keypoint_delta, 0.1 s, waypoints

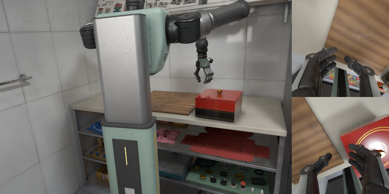R 356 302 1387, 4 100 -1, 63 -3 -78, 43, tips 0 -31 145, 23 30 146, 0 30 147, -23 29 146. L -54 300 1569, 0 100 1, 99 0 -15, 19, tips 0 19 145, 23 -18 146, 0 -18 146, -23 -18 147. Base. Camera 495, -2 27 96, 100 7 0

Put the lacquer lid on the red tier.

R477501559488498505497502501t500500500i500501500m500500500r500500500 L500499499505501500496501501t500500500i500499500m500500500r500499499 B500500500
